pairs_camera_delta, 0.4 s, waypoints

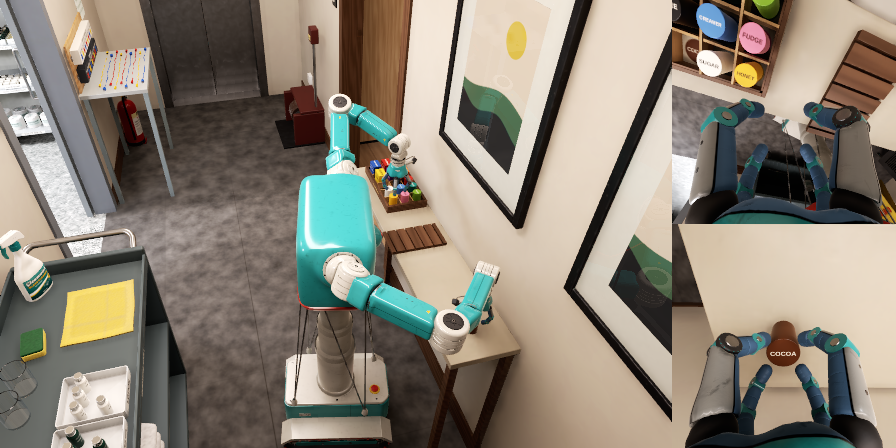R 470 319 1712, 1 76 65, 50 -56 66, 43, tips 0 -28 123, 29 0 123, 0 28 123, -29 0 123. L 251 -150 2118, 1 76 65, 98 12 -16, 60, tips 0 37 124, 37 0 123, 0 -36 123, -37 0 123. Base. Camera 2276, -1 -76 -65

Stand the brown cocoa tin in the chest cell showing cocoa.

R: position x=+0 y=+5 z=+5 rotation rx=-0.1 ry=+0.2 rz=+0.2 grip=-11 thumb thumb_x=+0 thumb_y=+6 thumb_z=+0 index index_x=-6 index_y=+0 index_z=+0 middle middle_x=+0 middle_y=-6 middle_z=+0 ring ring_x=+6 ring_y=+0 ring_z=+0 | L: position x=+0 y=-1 z=+1 grip=+1 thumb thumb_x=+0 thumb_y=-1 thumb_z=-1 index index_x=+0 index_y=+0 index_z=+0 middle middle_x=+0 middle_y=+0 middle_z=+0 ring ring_x=+0 ring_y=+0 ring_z=+0 | base forward=+0 left=+0 turn_left=+0.0
